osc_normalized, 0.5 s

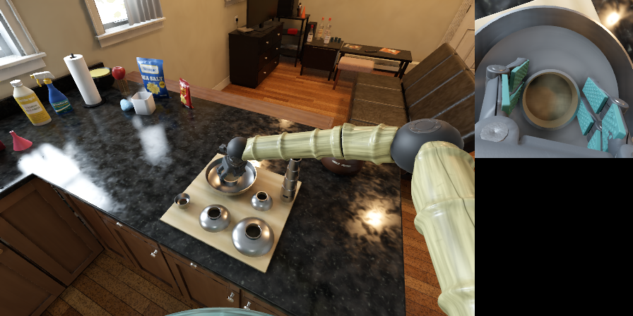R 767 267 39, 32 29 -90, 66 -75 0, 75. Base. Head 18 42. Camera 130 26 742, 70 23 -67, 31 -95 0

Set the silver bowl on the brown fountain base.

[0.220, -0.116, 0.233, -0.002, -0.001, -0.027, -0.16, 0.000, 0.000, 0.000, 0.000, 0.000]
